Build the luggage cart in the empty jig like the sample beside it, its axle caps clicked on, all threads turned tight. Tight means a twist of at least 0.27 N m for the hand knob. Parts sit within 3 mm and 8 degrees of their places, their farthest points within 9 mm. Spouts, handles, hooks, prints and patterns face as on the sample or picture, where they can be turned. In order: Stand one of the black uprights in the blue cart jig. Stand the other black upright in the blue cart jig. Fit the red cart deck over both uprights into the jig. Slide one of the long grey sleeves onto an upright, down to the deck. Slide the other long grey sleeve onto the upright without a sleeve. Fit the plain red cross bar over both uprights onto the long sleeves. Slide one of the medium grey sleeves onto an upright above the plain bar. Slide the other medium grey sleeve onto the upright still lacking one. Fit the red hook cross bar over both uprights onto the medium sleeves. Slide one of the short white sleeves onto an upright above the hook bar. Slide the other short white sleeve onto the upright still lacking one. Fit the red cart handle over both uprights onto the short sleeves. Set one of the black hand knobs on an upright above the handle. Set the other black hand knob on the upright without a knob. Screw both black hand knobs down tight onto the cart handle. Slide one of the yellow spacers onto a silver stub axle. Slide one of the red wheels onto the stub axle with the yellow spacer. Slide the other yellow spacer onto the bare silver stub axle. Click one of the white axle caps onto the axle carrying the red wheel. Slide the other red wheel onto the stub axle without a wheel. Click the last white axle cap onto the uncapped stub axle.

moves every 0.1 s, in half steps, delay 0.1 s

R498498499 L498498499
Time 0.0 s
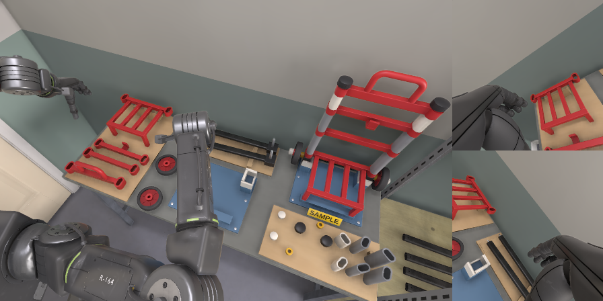C556 R481640349500600500503500600081t513490603i518589604m503590605r489590602l476588586e484604252 L392633380500600500497500400081t513510603i518411604m503410605r489410602l476412586e319578330

R498492499 L498494499
R498480499e501482502 L498480499e502482501
R497462497e500464500 L497462497e502464501
R497442497e500448500 L497442497e502448499
R497432497e501444502 L497432497e502444499
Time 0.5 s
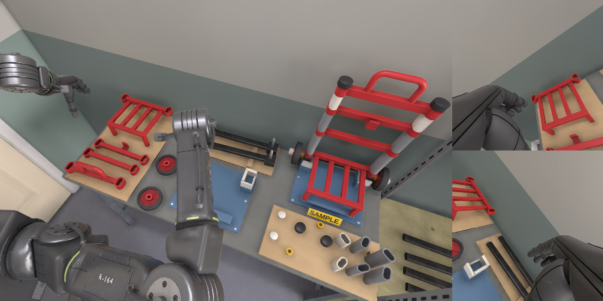C556 R481637349500600500503500600081t513490603i518589604m503590605r489590602l476588586e484599252 L392630380500600500497500400081t513510603i518411604m503410605r489410602l476412586e319573330

R498434499e501444502 L497434497e502444499
R499438498e501446502 L498438499e502446501
R499448498e502446501 L498448499e502446501
R498462499e502452499 L498462499e503452503
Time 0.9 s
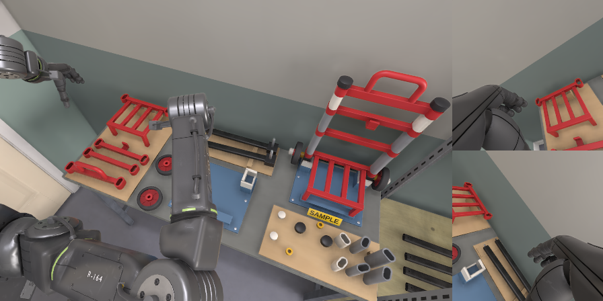C556 R481627349500600500503500600081t513490603i518589604m503590605r489590602l476588586e484590252 L391619380500600500497500400081t513510603i518411604m503410605r489410602l476412586e319564330

hold
hold
hold
hold
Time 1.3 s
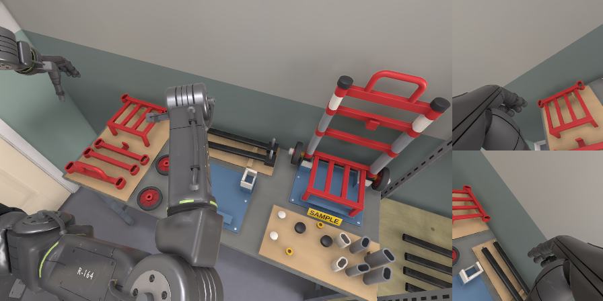C556 R481623349500600500503500600081t513490603i518589604m503590605r489590602l476588586e484586252 L391616380500600500497500400081t513510603i518411604m503410605r489410602l476412586e319560330

B500499499
B503495493
B509487480
B516477464
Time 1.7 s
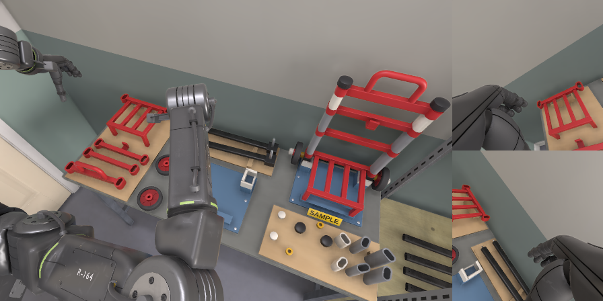C556 R484623347500600500506500600081t513490603i518589604m503590605r489590602l476588586e486586250 L395615380500600500494500400081t513510603i518411604m503410605r489410602l476412586e323560332

B522467450
B526459439
B529453430
R503498495 B531450424
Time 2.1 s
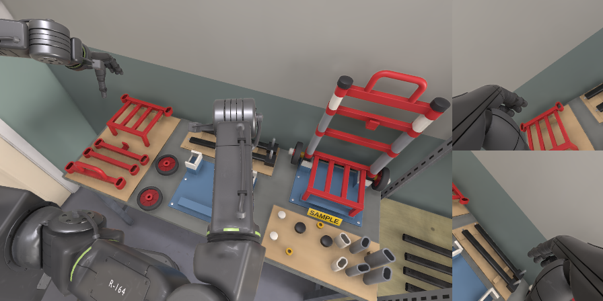C556 R514623336500600500522500598081t513490603i518589604m503590605r489590602l476588586e499586240 L432616383500600500478499402081t513510603i518411604m503410605r489410602l476412586e352561347

B532448422
B532448423
L495498497 B530451427
B527457434
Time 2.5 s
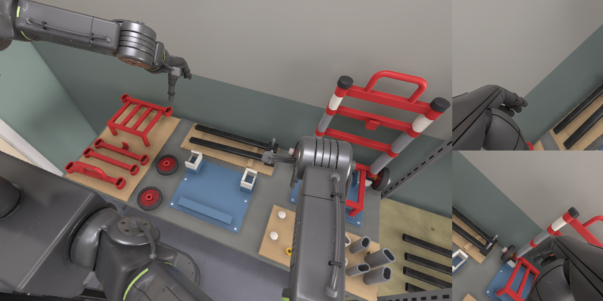C556 R546623316500600500540500592081t513490603i518589604m503590605r489590602l476588586e510586226 L474616378500600500460500408081t513510603i518411604m503410605r489410602l476412586e383560357

B523464445
B518472458
B512481472
B506492486
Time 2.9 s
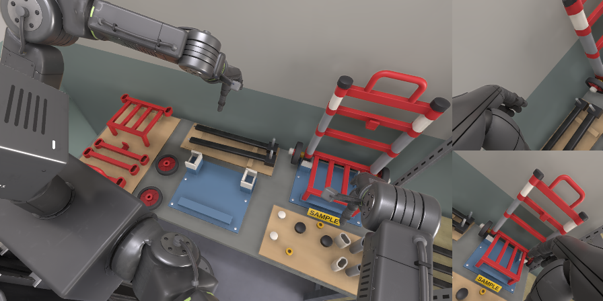C556 R567623296500600500553500585081t513490603i518589604m503590605r489590602l476588586e519586212 L505616368499600500447500415081t513510603i518411604m503410605r489410602l476412586e414560362

hold
hold
hold
hold
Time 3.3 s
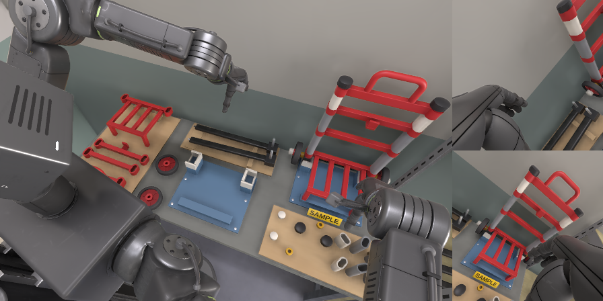C556 R567623295500600500554500584081t513490603i518589604m503590605r489590602l476588586e520586210 L506616368500600500446500416081t513510603i518411604m503410605r489410602l476412586e419560362

hold
hold
hold
hold
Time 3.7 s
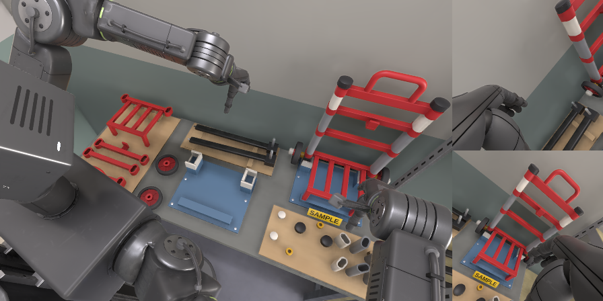C556 R568623295500600500554500584081t513490603i518589604m503590605r489590602l476588586e520586210 L507616367499600500446500416081t513510603i518411604m503410605r489410602l476412586e419560362

hold
Li501500500r500506501l500501500
L499500498m501500500r500528499l501515506
Li502500500r501552479l504541500
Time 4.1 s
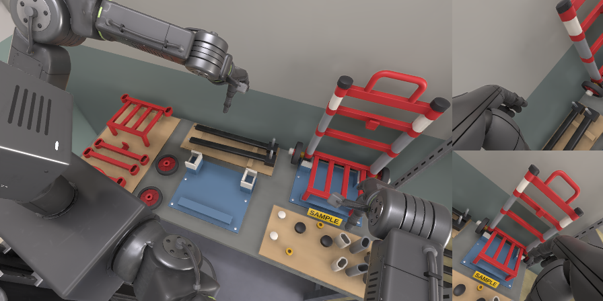C556 R568623295500600500554500584081t513490603i518589604m503590605r489590602l476588586e520586210 L507616367500600500446500416081t513510603i518411604m504410605r489420603l477416588e419560362

Lm502500500r502547457l506552479
Lr500526459l504537462
Lr500504476l501514466
Lr500500491l500501482
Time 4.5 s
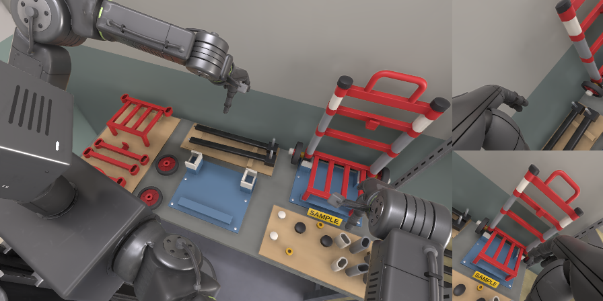C556 R568623295500600500554500584081t513490603i518589604m503590605r489590602l476588586e520586210 L507616367500600500446500416081t513511603i520411604m505410605r491466560l482468557e419560362

Lr501500496
hold
Rr500495501l500499500 Ll501500499
Ri501500500m501500500r500472498l501485506
Ri502500500m502500500r501448478l504459500
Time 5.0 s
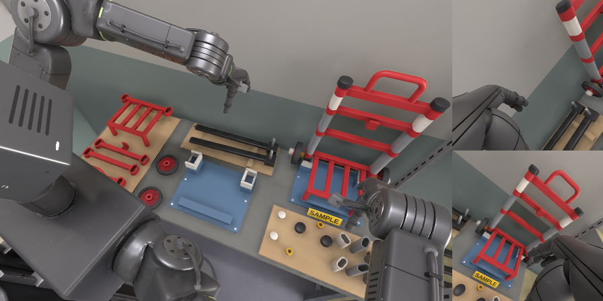C556 R568623295500600500554500584081t513490603i518589604m503590605r489586603l477586586e520586210 L507616367500600500446500416081t513511603i520411604m505410605r492466556l482468551e419560362

Rr502454460l506448479
Rr501475458l504463462
Rr501493477l501486466
Rr501499493l500500482
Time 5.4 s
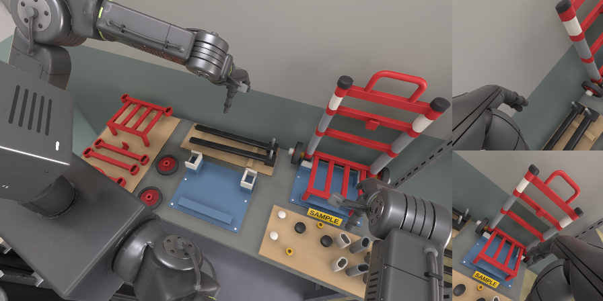C556 R568623295500600500554500584081t513490603i520589604m505590605r491534562l482532561e520586210 L507616367500600500446500416081t513511603i520411604m505410605r492466556l482468550e419560362

Rr500500498l500500494
Rr500501497l501500498 L498504501t500495501i500508501m500505500
Rr500500497 L501514502499496498500t500490501i500513501m500511500
L503532505499494496500t500489501i500514500m500512500
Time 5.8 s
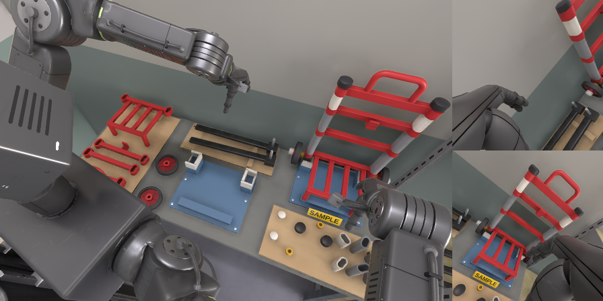C556 R568623295500600500554500584081t513489603i520589604m505590605r492534557l482533551e520586210 L507616367500600500446500416080t513508604i520416605m505413605r492466556l482468550e420561362

L507556511498488494500t500487500i500511500m500512500
L507582519497484495500t500488500i500505500m500512500
L508604529497480495500t500495500i500505500m500505500e536546526
L504620538497480497500t500495500m500505500e538566542
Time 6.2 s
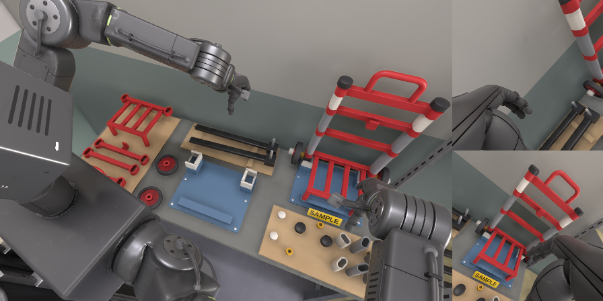C556 R568623295500600500554500584081t513489603i520589604m505590605r492534556l482533550e520586210 L509626369502600499451500413051t513493605i520429605m505429605r492466556l482468550e423565364

L503626545499480498500t500490500i500505500m500504500r500500499l500500499e538580550
L500628548500480500500t500499500i500501500m500502500r500500499e537590552
L500630548500480500500t500494499i500504500m500504499e536596549
L500630548500484500500t500503500i500499500m500499500r500500501e533602545
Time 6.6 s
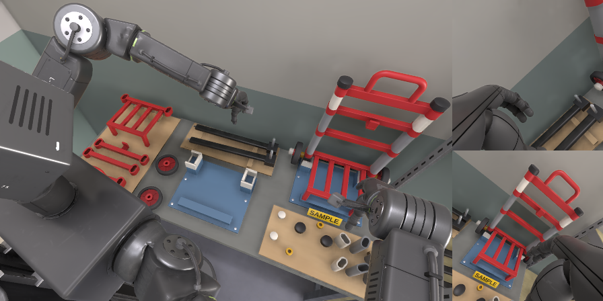C556 R568623295500600500554500584081t513489603i520589604m505590605r492533556l482533550e520586210 L510646377503600498461499408042t513487605i520433605m505432605r492466555l482468550e429578372

L502632545500486500500m500499500r500500501l500500501e530610542
L505632544500490500500e525620539
L507632542e523622531
L510632539501496498500e519624524
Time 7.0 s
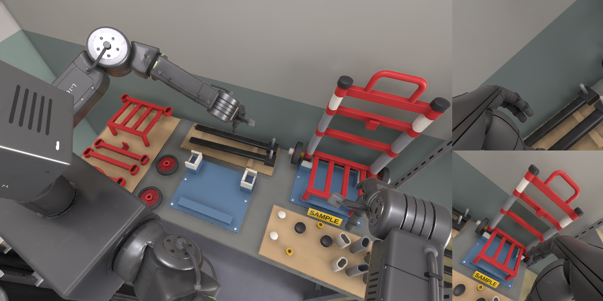C556 R568623295500600500554500584081t513489603i520589604m505590605r492533556l482533550e520586210 L511667384503600498469499405044t513489605i520432605m505432605r492466556l482468550e433596379

L512632536e513628517
Re502500501 L513630532501500496500e511632510
L514626529e508634500
L510616524e502628493
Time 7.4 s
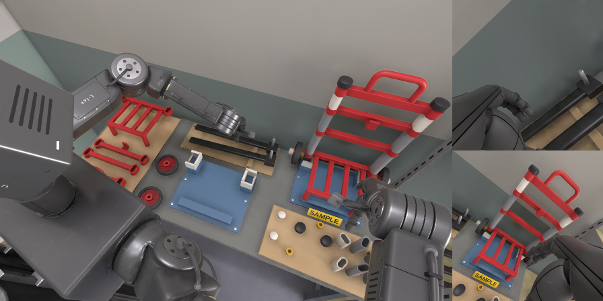C556 R568623295500600500554500584081t513489603i520589604m505590605r492534556l482533550e520586210 L513689390503600498470499405045t513489605i520432605m505432605r492466556l482468550e435617381

L509600518501502498500e501616487
L506578513e498590486
L502556508e498566486
L501536504e501542487
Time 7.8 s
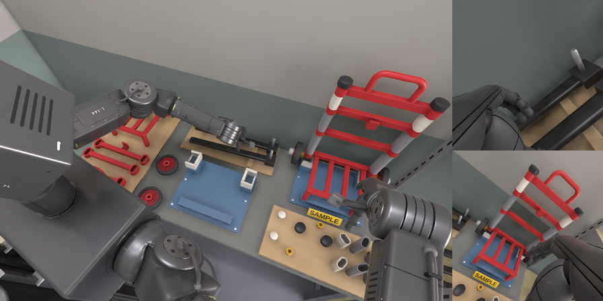C556 R568623295500600500554500584081t513489603i520589604m505590605r492533556l482533550e520587210 L515705393504600498469499405045t513489605i520432605m505432605r492466556l482468550e435632379

hold
hold
hold
hold
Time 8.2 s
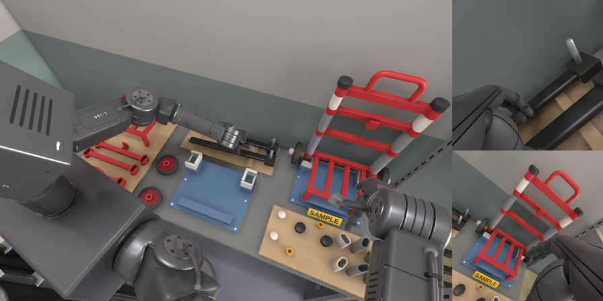C556 R568623295500600500554500584081t513489603i520589604m505590605r492533556l482533550e520586210 L515708393505600498469500405045t513489605i520432605m505432605r492466556l482468550e435635378

hold
hold
L496496499
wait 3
L498510499e498518494
L499524498e499536488
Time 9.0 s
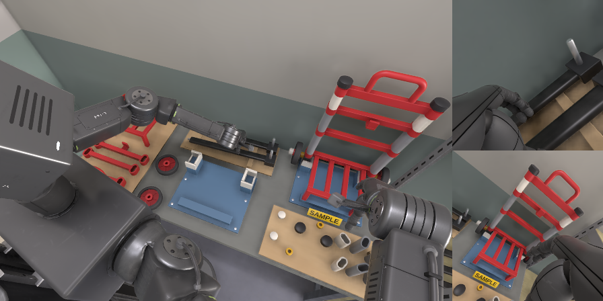C556 R568623295500600500554500584081t513489603i520589604m505590605r492533556l482533550e520586210 L515708393505600498469500405045t513489605i520432605m505432605r492466556l482468550e435635378

L501538498501500498500e499550482
L501544498e500554477
L501542498e500548477
L499534498e501540479
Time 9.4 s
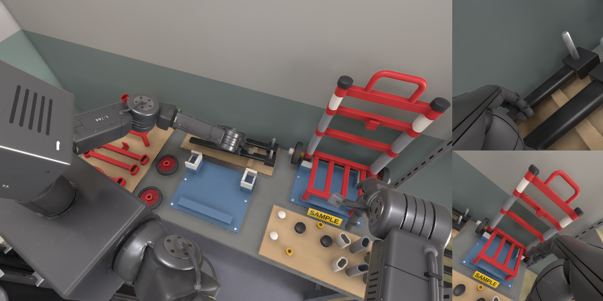C556 R568623295500600500554500584081t513489603i520589604m505590605r492533556l482533550e520586210 L516714393505600498469500405045t513489605i520432605m505432605r492466556l482468550e434643376

L498522499
L498510499500500500500
hold
hold
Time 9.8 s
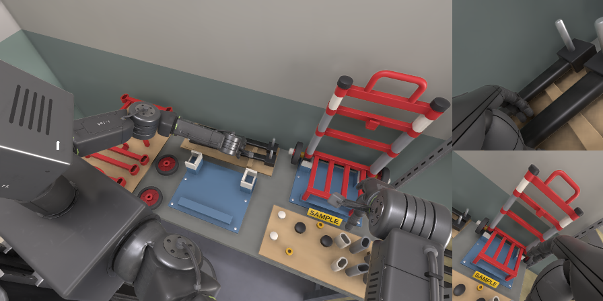C556 R568623295500600500554500584081t513489603i520589604m505590605r492533556l482533550e520586210 L516717393505600499469500405045t513489605i520432605m505432605r492466556l482468550e434646374

hold
Lt500495500i500505500m500505500
L498500499
Lt500495500i500505500m500505500e497514495
L498502499t500495500i500505500m500505500
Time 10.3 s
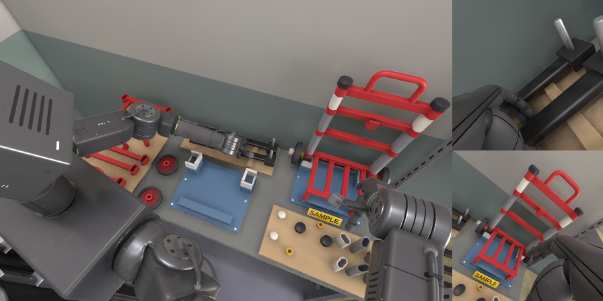C556 R568623295500600500554500584081t513489603i520589604m505590605r492533556l482533550e520586210 L516718393505600499469500405037t513485605i520436605m505436605r492466556l482468550e434647374

Lt500496500i500505500m500505500
L496500501t500496500i500505500m500505500
Lt500500499i500503500m500505500
Lt500493498m500502499r500500499l500500499
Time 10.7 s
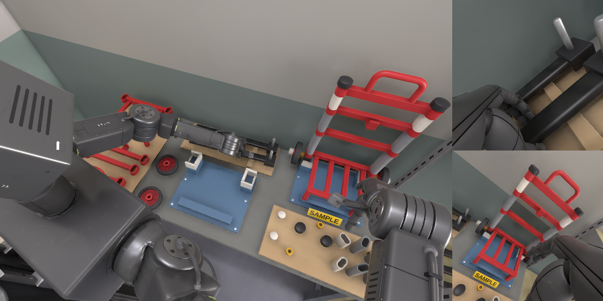C556 R568623295500600500554500584081t513489603i520589604m505590605r492533556l482533550e520586210 L516718393505600499469500405029t513483605i520441605m505441605r492466556l482468550e434648373

Lt501486497i499505499m500504498r500500497l501500498
Lt501479495i499507498m500506497
Rt500505501i500492501m500494500 L498492499t501482496i499508498l501500498
Rt500511501i500486501m500489500 L498478499t501482495i499509497m499509497r500500498l501500498e495502503
Rt500511501i500486501m500488500 L498458499500502500500r500500498
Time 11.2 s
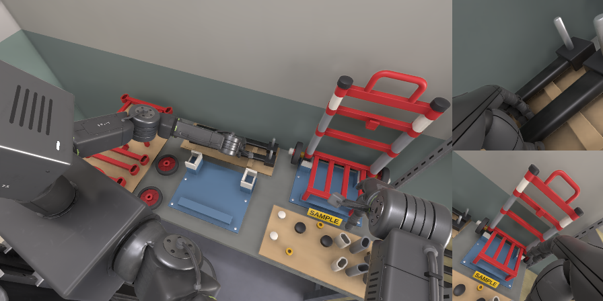C556 R568623295500600500554500584080t513492604i520584605m505586605r492534556l482533550e520586210 L516718393505600499469500405027t513480604i520441605m506441605r492466553l483468548e434648374

Rt500512500i500489500m500488500 L495436497502504499500t502482495r500500498l500500498
Rt500512500i500491500m500488500 L490418494504510501500
Rt500506500i500497500m500495500 L484408488511520501500r500500498l500500498
Rt500505500i500497500m500495500 L478406481515530502500e467450546
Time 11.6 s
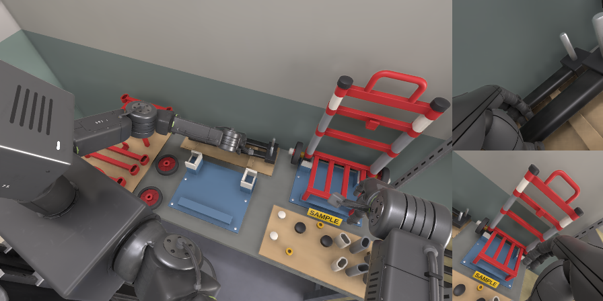C556 R568623295500600500554500584050t513507605i520569606m505571605r492533556l482533550e520586210 L515708392505600500466501406027t513480604i519441605m505441605r492467551l483468546e430644379

Rt500504500i500498500 L473410474519538503500r500500498l500499498e463446547
Rt501518498i500491499m500491498r500500498l500500498 L470416471519542503500
Rt500501500i500499500m500499500r500500499l500500499 L467424469519544503500
Rt500498500m500501500 L465432470522546505500r499499499l500499499
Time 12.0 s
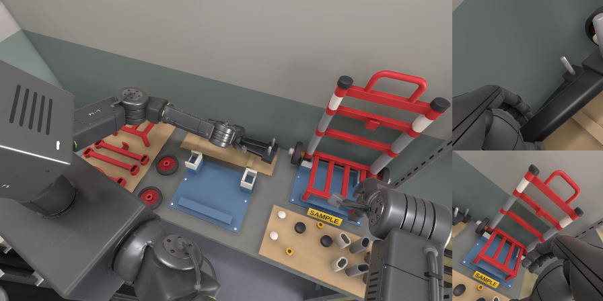C556 R568623295500600500554500584039t513514604i520566605m505566605r492533555l482533550e520586210 L512695389505600508450509414027t513481604i519441605m505441605r492467549l482467544e425638384

Rm500503501r500500501l500500501 L465438470522546505500e463444532
L465440470522546505500e468444527
L467444469522546505500e465444526
Rt500499500 L467446469522546505500r500499499l500499500e464452522
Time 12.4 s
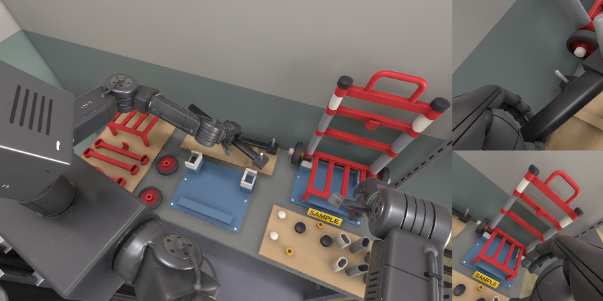C556 R568623295500600500554500584042t513512604i520567606m505567605r492533556l482533550e520586210 L507684384506598520428518433027t513481604i519441605m505441605r491466548l482466543e417628391

L465450470521546503500e462454520
R495504503 L466450472521546503500
R491512513502498499500 L464454472521546503500
R485526529504496499500 L464454474521546503500
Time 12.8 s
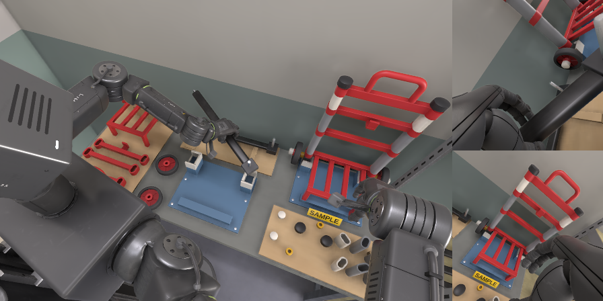C556 R568623295500600500554500584043t513512604i520567606m505567605r492533556l482533550e520586210 L502676380511595530413524456027t513481604i519441605m505441605r491465547l482465543e411621394

R479544545506494498500 L465458478521546501500
R471564563508492498500 L465460478521546501500
R463580580512490497500 L466462480522546498500
R458588592514488498500 L466462480522544498500e451460509
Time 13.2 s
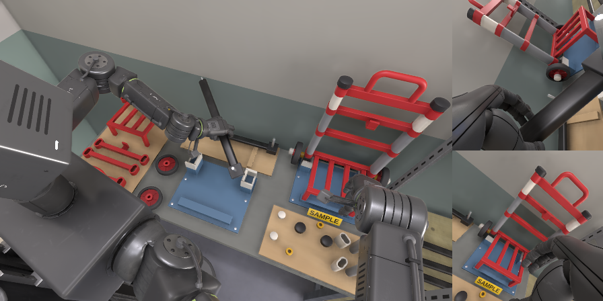C556 R565631303500600503552497586043t513512604i520567606m505567605r492533556l482533550e525588213 L497669377519591537405527483027t513481604i519441605m505442605r491465547l482465543e403616396

R456592599514488498500 L464466483522544498500
R454592601514488498500 L465468484522544498500
R455592605512490499500 L465470486522546496500
R454590607512490497500 L464472489522546496500
